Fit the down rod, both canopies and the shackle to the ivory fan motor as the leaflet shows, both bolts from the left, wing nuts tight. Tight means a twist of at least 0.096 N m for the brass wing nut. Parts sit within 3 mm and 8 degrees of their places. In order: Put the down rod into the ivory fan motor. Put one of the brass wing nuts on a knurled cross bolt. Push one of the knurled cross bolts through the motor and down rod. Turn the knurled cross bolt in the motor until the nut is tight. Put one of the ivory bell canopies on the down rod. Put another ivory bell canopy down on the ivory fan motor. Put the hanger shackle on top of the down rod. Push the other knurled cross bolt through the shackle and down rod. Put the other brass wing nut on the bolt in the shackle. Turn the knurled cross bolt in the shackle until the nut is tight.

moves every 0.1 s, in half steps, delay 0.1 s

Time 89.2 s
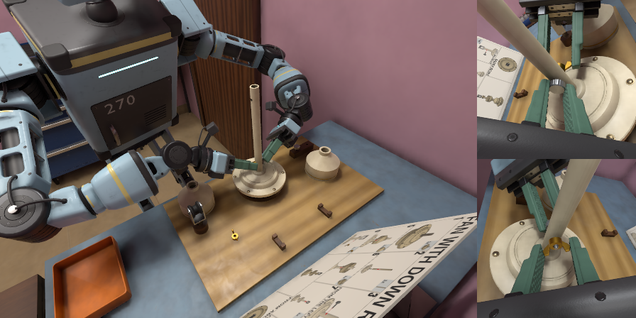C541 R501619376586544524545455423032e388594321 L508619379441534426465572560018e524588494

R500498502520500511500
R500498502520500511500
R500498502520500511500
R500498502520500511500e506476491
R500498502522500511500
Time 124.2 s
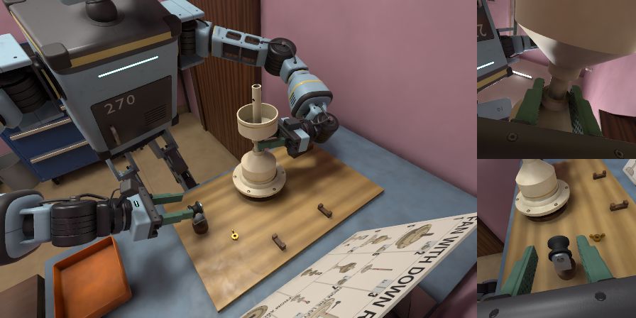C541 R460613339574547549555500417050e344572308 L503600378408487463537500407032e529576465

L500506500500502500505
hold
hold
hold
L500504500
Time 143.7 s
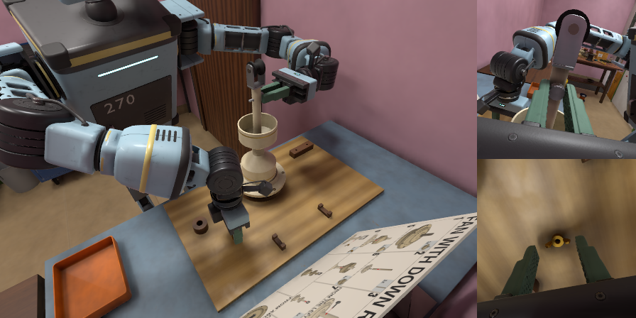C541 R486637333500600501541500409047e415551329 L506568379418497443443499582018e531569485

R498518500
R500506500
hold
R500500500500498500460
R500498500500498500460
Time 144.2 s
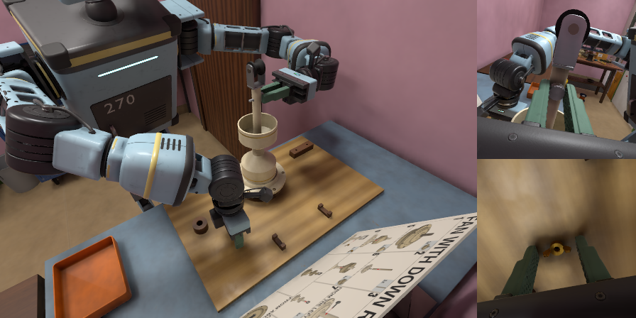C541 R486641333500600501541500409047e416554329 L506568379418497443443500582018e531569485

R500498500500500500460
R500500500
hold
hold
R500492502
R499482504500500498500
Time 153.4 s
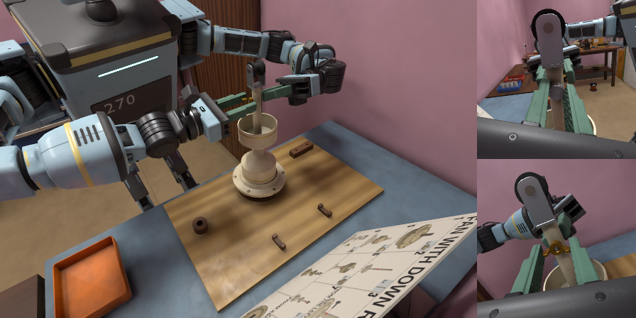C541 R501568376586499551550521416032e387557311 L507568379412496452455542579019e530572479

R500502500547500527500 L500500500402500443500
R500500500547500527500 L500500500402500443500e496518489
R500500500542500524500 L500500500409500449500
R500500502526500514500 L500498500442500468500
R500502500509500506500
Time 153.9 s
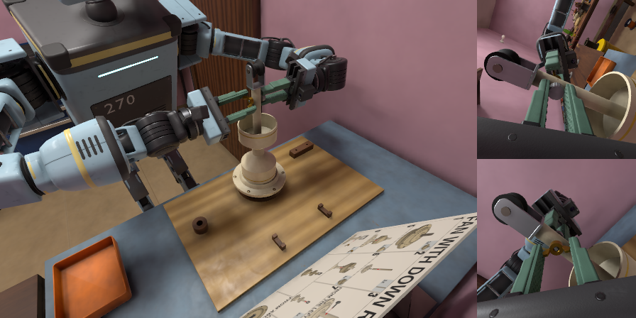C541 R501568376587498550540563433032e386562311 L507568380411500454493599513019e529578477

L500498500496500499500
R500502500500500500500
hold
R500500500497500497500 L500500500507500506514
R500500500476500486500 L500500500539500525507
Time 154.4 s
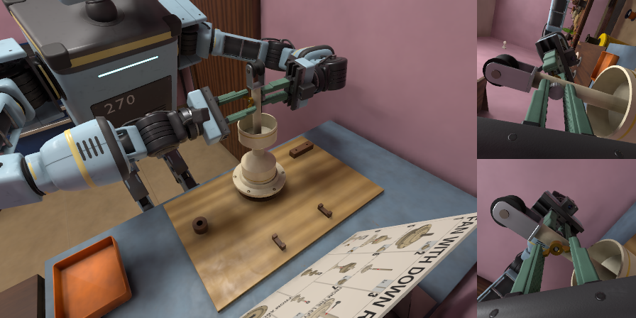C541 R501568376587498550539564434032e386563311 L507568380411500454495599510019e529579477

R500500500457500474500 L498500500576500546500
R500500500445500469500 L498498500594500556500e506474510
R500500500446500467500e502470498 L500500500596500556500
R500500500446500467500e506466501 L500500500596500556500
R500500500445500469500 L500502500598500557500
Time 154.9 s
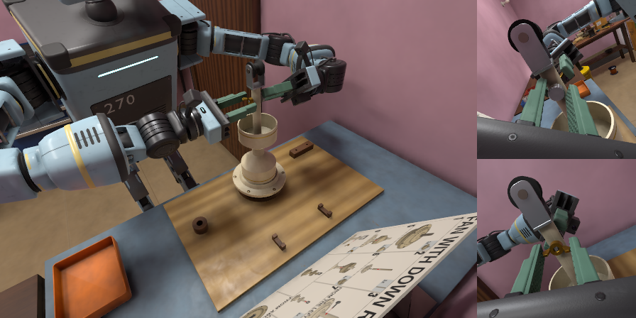C541 R501568376586498551550521416032e387559311 L507568379412496452459557571026e530574479

R500498498443500469500 L500498500598500557500
R500500500443500469500 L500502500598500557500e506472512
R500500500446500467500 L502500500596500556500
R500500500446500467500 L502500500596500556500
R500500500445500469500e507464506 L500500500598500557500e503468507
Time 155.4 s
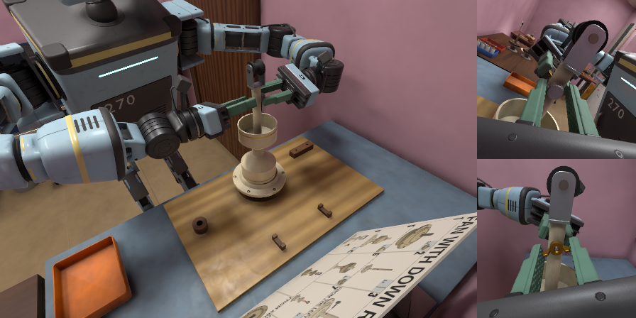C541 R501568376586499552547462421032e388551312 L507568380415496448454457578026e531567482

R500500500445500469500 L500500498598500557500
R500500500445500469500 L500500500598500557500
R500502500453500473500e506472508 L500502500585502550488e502472500
R500500500491500494500 L500500500516500510500
R500500500531500519500 L500498500444500467500
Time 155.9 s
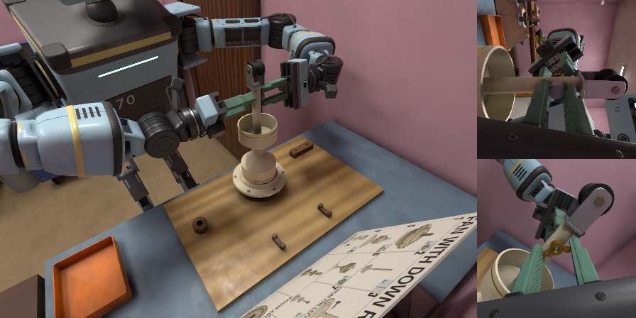C541 R501568376586500552531421448032e390542313 L507568380416499446490402518019e532560483

R500500500553500530500 L500498500409500447500
R500500500556502533500e495528495 L498498500402500443492e497528493
R500502500556500533500e493526494 L498500500402500443500
R500500500557500531500 L498498500402500445500
R502502500557500531500 L500500500402500445500
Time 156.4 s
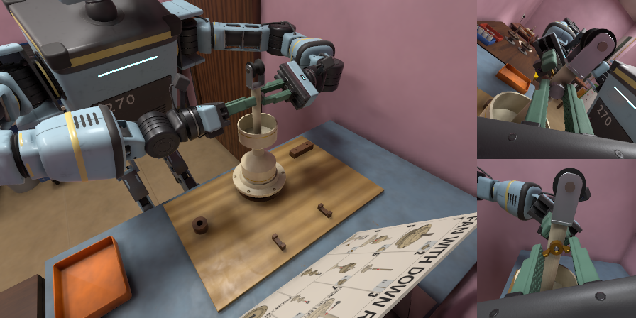C541 R501568376586499552548465420032e388548312 L507568379414496448454460579019e531566482

R500500500554500533500 L500500500402500443500e496526489
R500500498554500533500 L498500500402500443500
R500500498555502531500 L498500500402500445500
R502500498555502531500 L498500500402500445500e496522489
R502500498555502531500 L500498500404500446500
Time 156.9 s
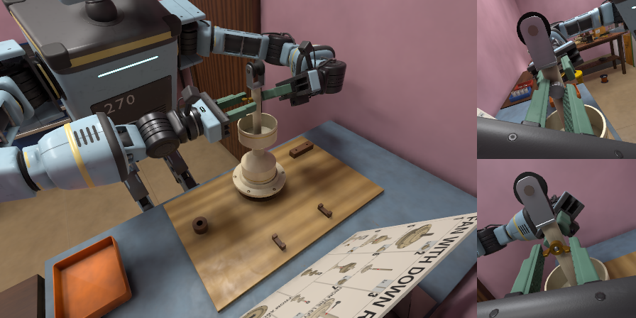C541 R501568376586498551550523416032e387558311 L507568379412496453460560569019e530574479

R502500500556500533500 L500500502402500443500
R500500498551500530500 L500500500407500446500
R500500498531502519500 L498500500442500468500e497510497
R500500498511502507500 L498498500480500489500
L500498502
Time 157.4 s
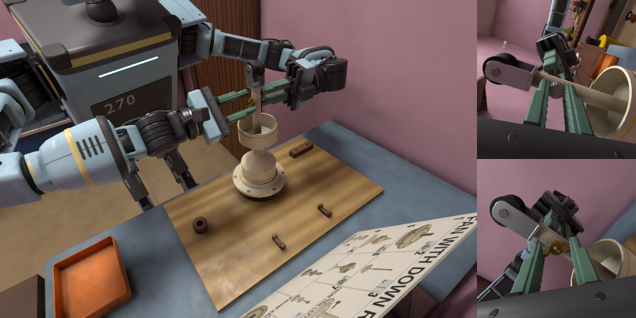C541 R501568376587499550539565434032e386562311 L507568379411499454494599509019e529579476

hold
hold
R500500500476500486500 L500498502539500525515
R502498500453500473500 L498498502579500549507
R502498500444500467500e506468501 L500500500596500556500
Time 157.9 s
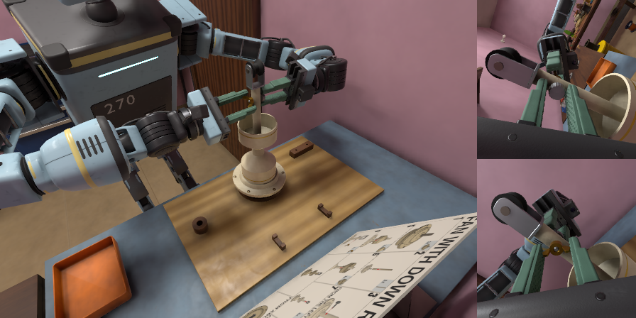C541 R501568376587498550543554428032e386562311 L507567380412498453483594528031e529578477

R500498502444500467500e506466501 L500500498598500557500
R500498502446500467500 L500500498598500557500
R500500500445500469500 L500502500598502557500e506472512
R500500500443500469500 L502500500598500557500
R500500500446500467500 L502498500598500557500
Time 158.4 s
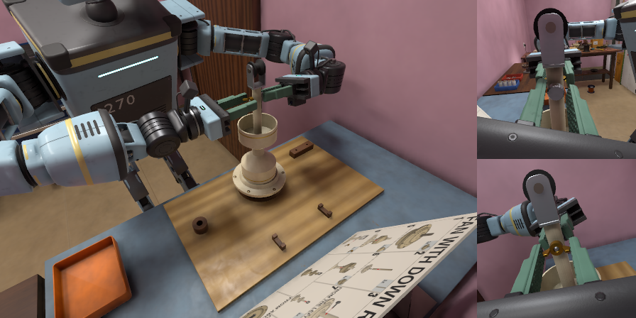C541 R501568376586499551551497414032e388554311 L507568380413495451451518585026e531572480

R500500500446500467500e507466506 L500500500596500556500
R500500500446500467500 L500500498596500556500
R500500500445500469500 L500500498598500557500e503468507
R500500500445500469500 L500502500598500557500
R500500498445500469500e510462510 L500500500598500555500
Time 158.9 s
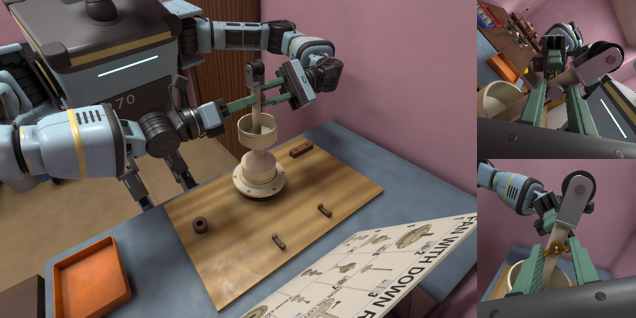C541 R501568376586499551541441430032e389546313 L507568379415496447468424557026e531564482

R500500500453500473500 L500502500586502548488e502468500
R500500500491500494500 L500500500516500510500
R500500500533500518500 L498498500444500467500
R500502500553500530500 L498500500409500447500
R500500500556500533500 L498498500400500443500e499526494
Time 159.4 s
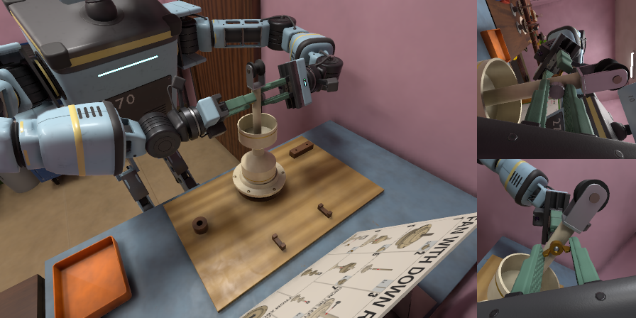C541 R501568376586499552538434436032e390542314 L507568379416498446474414544019e532561483

R500500500556500533500 L498498502402500445492
R500500500556500533500 L498498502402502445500
R500500500554500533500 L500498502402502443500
R502500500555500531500e497528497 L500498500402502443500e495528487
R500500500557500531500 L498498502402502443500
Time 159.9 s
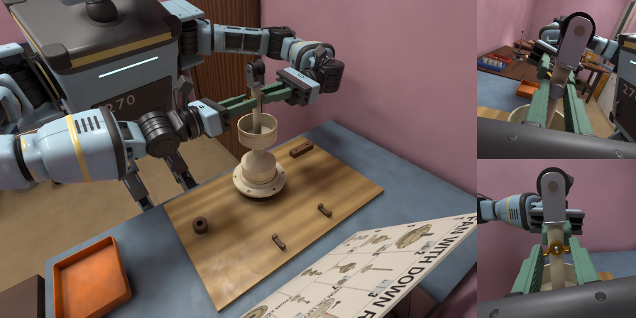C541 R501568376586499551550487415032e388551312 L507568379414496450449501586019e531569481

R500500500556500533500 L498498502402502445500e495522487
R500500500554500533500 L498498502402502445500
R500500500555500531500 L498498502402500443500
R500500500555500531500 L498500500402500445500e494524488
R500500498551500530500 L498500500409500449500
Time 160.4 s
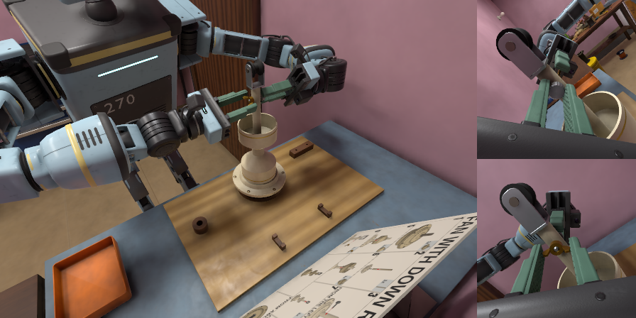C541 R501568377586498550546546424032e387559311 L507568380412498453476587542019e530576478

R502500500532500520500 L500500500442500468500
hold
R500500500 L500500500496502499500
L498498500
L498498500500500500500
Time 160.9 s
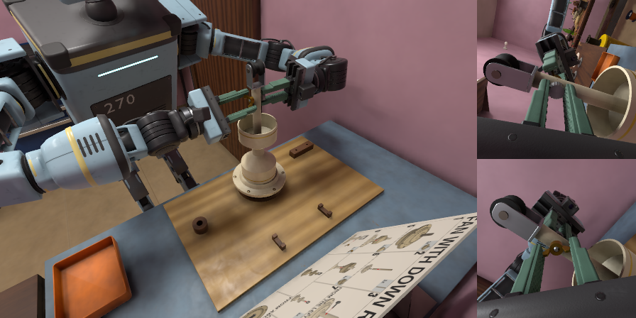C541 R501567376587498550539565434032e387561311 L507568380411499454494599509019e529579476

hold
R502500500497502497500 L500500502507500504515
R500500500476502486500 L500500500540500523507
R500500500456500476500 L500500500576500546500e506480510
R500500502445500469500 L500500500594500556500
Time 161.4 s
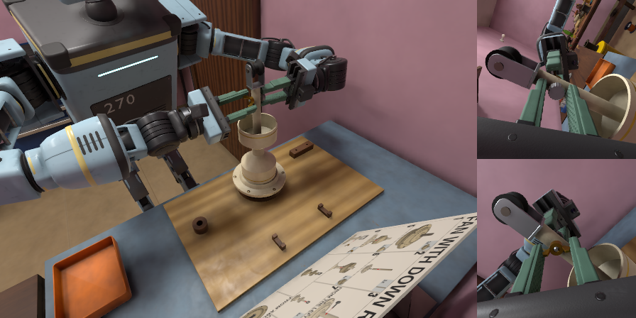C541 R501568376587498550543554427032e387560311 L507568380411498454483594529025e529578477

R500500500444500467500 L498500500598500557500
R500500500444500467500e506468501 L498498500598500557500e505474513
R500500500445500469500 L500500500598500557500
R500498500445500469500 L502500500596500556500
R500500500445500469500 L500500498596500556500e504472511
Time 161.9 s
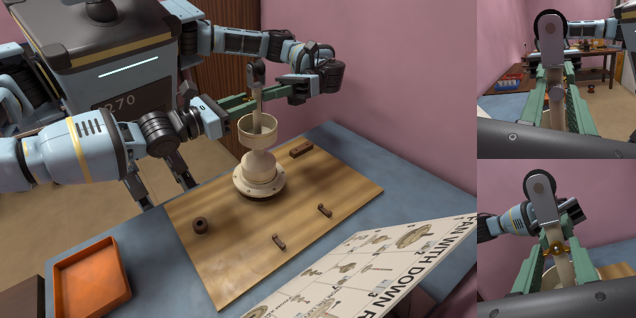C541 R501568377586499551551497414032e388553311 L506568380413495451451518585026e531572480

R500500500446500467500 L500500498598500557500
R500500500446500467500e508464508 L500500500598500557500
R500500500443500469500 L500502500598500557500
R500498500445500469500 L500500500596500554500
R500500498445500469500 L500502500598502557500e503466503
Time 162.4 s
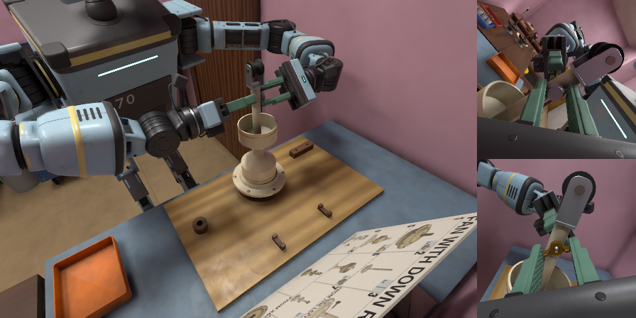C541 R501568377586499551541441431032e390544313 L507568379416497447467424557026e531564483

R500500498453500473500e510472510 L500500500585502550488
R502500498491502494500 L498500500516500510500
R502500500531500519500 L498498500444500467500
R500502500553500530500 L498500500409500447500
R500500500556500533500e494526492 L498498500402500443500
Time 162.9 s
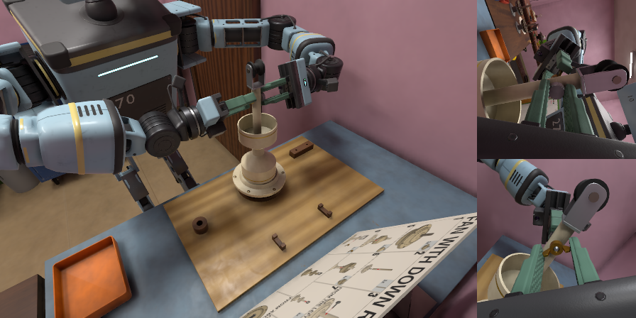C541 R501568376586500551538433436032e390541314 L507568380416498446475414543019e532561483

R500500500558500534500 L498498502400500443492
R500500502557500531500 L498498502400500443500e498526491
R500500500557500531500 L498500500402502443500
R500500500555500531500 L498500500404502444500
R502500500554500533500 L498500500402500445500e497526487
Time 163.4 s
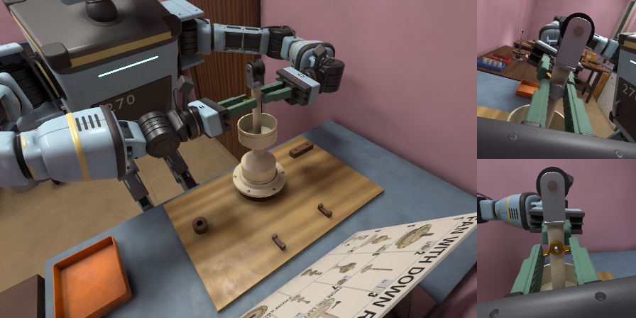C541 R501568376586499551550488414032e389549312 L507568379414496450450501586019e531569481

R502500502554500533500 L500500502402500445500
R502500502555500531500 L498500502402502443500
R500500500557500531500 L498500500402500443500
R500500500557500531500 L498500498404500444500e494522488
R502500500551500530500 L500500500409500447500
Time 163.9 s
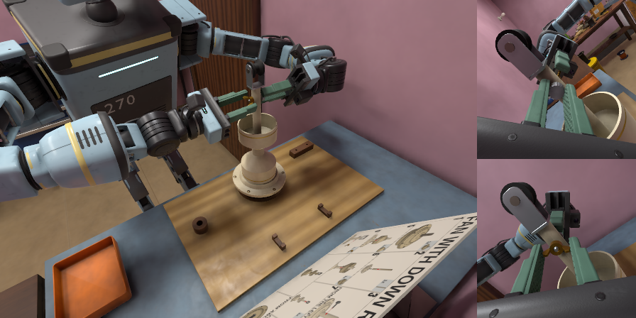C541 R501568376587498550545546423032e387558311 L507568380412498453475587542019e530576478

R502500502531500519500 L500500500442500466500
R500500500511500507500 L500500500478500489500
hold
R500500500
R500500500497500497500 L498500500507500506514
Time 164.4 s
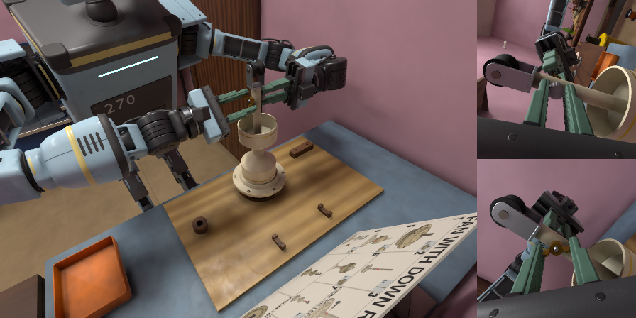C541 R501568376587499550539565434032e387560311 L507568380411500454495599509019e529579477

R502500500477500485500 L500498500539500525507e503486503
R502498500457500472500e504484501 L500498500576502546500
R502498500446500467500 L498498500594502556500
R500500498443500469500 L498500500598500557500
R502500498443502469500 L496498499598500557500e505472513
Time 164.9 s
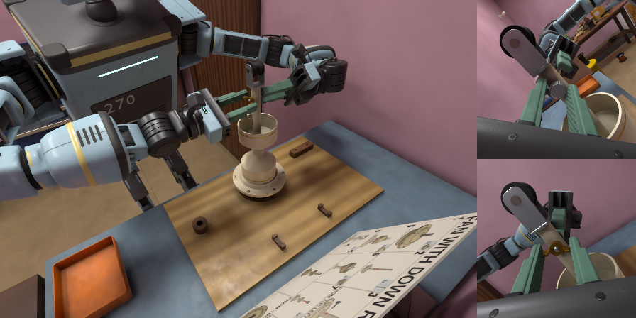C541 R501568377586498551548532419032e388558311 L507568380412497453466573559025e530576478

R502500500444500467500 L498500500598500557500
R500498500446500467500 L502500500598500557500
R500500498446500467500 L502502500598500557500e506472512
R500500500445500469500 L500498498596500556500
R500500500445500469500e508460508 L500500500598500557500
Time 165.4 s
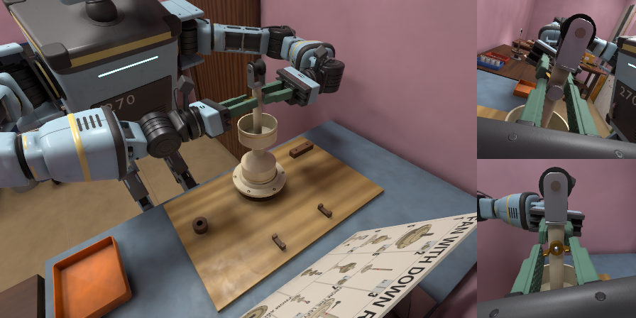C541 R502568376586498551549473417032e389550312 L507568380414495449451477584026e531569481

R500498502445500469500 L500500500598500557500
R500500500444500467500 L500502500598500557500
R501500496446502467500 L498502500598502557500e502466502
R501500496453502473500 L496502499583502549488
R502500498491500496500 L498498500516500510500
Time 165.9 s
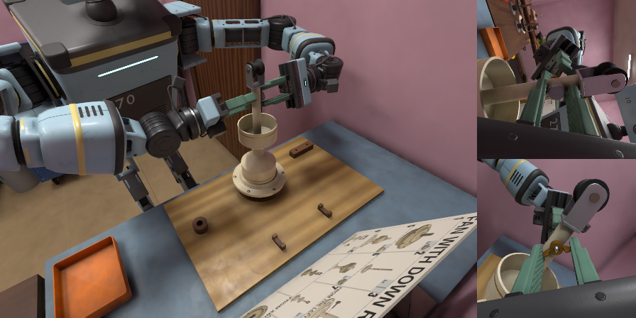C541 R502568376586499551533424444032e391541314 L507567379416498446485405526026e532561483

R502500500533500518500e497514495 L498500502446500467500
R502500500553502530500 L498498500409500447500e499526496
R502500500556502533500 L498498500400500443500
R500498500558500532500 L498498500398500442492
R500500500558500532500e494536492 L498500500400500443500e498532489
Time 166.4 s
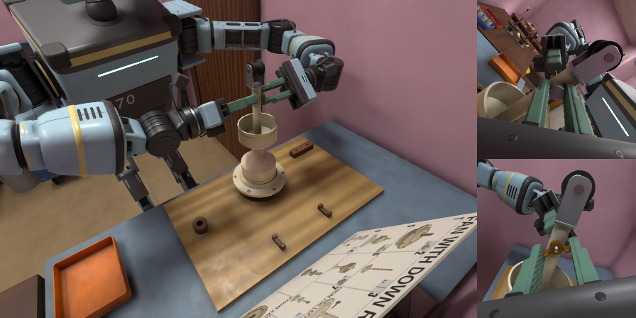C541 R502568377586500551545453424032e390543313 L507567380415496447459441570019e531564482

R500500500557500531500 L498500500400500443500
R502500500555500531500 L498500500400500443500
R502500500557500531500 L498500500402500443500e495526487
R502500500557500531500 L498500500402500443500
R500500500556500533500 L498500500402500443500e494522488
